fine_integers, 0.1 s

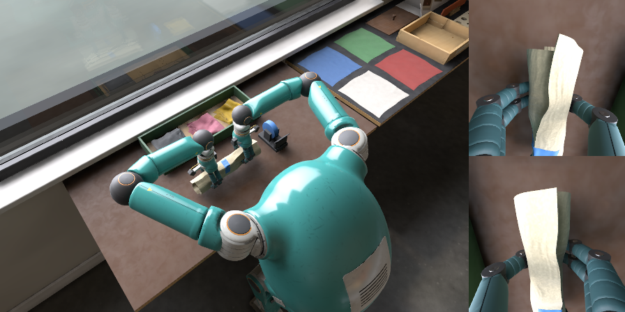R 427 -70 66, -1 0 -100, -100 -3 1, 27, tips 0 -22 145, 12 23 146, -12 22 146. L 420 99 66, -1 -1 -100, 100 3 -1, 41, tips 0 29 145, 12 -30 146, -12 -29 146. Base. Camera -185 440 1119, 48 -37 -80, -63 -78 -2
42736,-6988,6567,22540,-21851,-133,2657,0,-2159,14456,1152,2258,14633,-1152,2158,14620,42020,9878,6580,21921,22498,-293,4106,0,2851,14500,1151,-3049,14639,-1152,-2880,14595,0,0,0

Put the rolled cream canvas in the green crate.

43147,-6953,7261,22538,-21833,-150,1218,0,-1853,14453,1151,1849,14518,-1152,1907,14570,42406,9906,7259,21905,22516,-264,2650,0,1982,14282,1151,-2380,14537,-1152,-2257,14446,-5,8,0
